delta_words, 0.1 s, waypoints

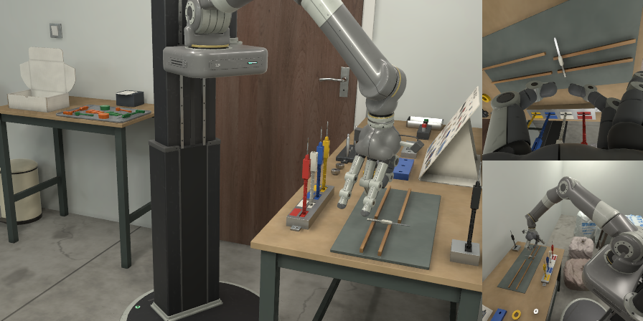R 347 449 1283, 10 98 18, -63 20 -75, 19, tips 0 -22 158, 30 124 158, 0 20 160, -30 125 157. Base. Camera 556, 0 28 96, 100 -2 0

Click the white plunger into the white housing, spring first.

R right 27 down 35 away 4 tipnear 9 ccw 12 tipleft 4 open 1t500500500i500502498m500500500r500500500 B501500500
